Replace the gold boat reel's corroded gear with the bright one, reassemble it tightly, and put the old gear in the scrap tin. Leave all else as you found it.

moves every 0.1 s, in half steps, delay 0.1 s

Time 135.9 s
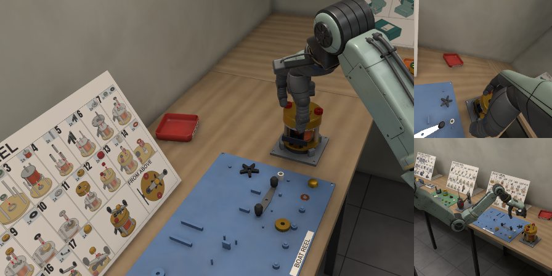C537 R535617428499600501482499598047t520512649i520603650m508552590r487548580e584604336

R529490529500536500500t500510500i500489500
R531500531500538500500t500509500i500489500
R531500529500538498500t500509500i501489500
R529500529500536498500t500509500i500494500
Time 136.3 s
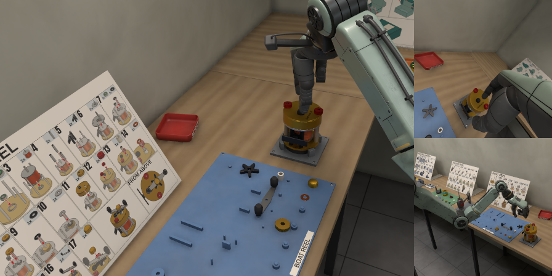C537 R541613434499600501509499600028t520524649i520589650m508552590r487548580e582600340

R529500529502536498500t500503500i500494500
R531500529502536498500t500503500i500496500
R531500529500536500500t500502499i500495499m500500499r500500499
R529500527500536500500t500506498i501492498m500500496r500500497
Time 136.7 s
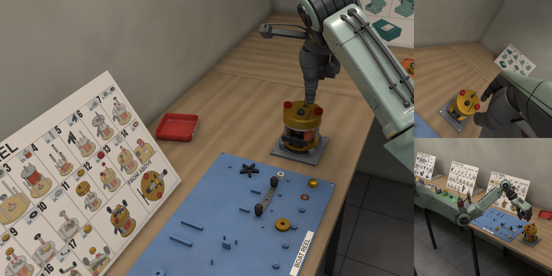C537 R548613441500600501537499593017t520531649i520581650m508552590r487548580e580595344

R526502525502532498500t500499500i500499500m500501500r499500500
R516520518502520498500t500502500i500498500m500500501r499500500
R509542509500510498500t500503500i500497500m500500497r500501497
R504552502500504500500t500500501i500502500m500500501r501500501
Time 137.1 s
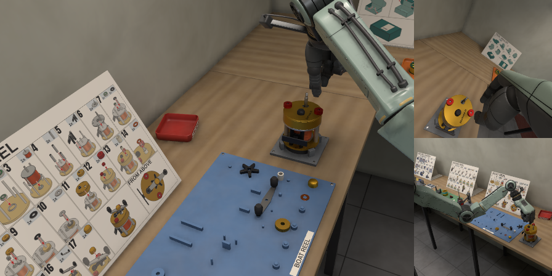C537 R554615446501600501557498582013t520533648i521577650m508552589r486548579e579591349

R500552500
R500546498
R498536498t500499500
R498518500
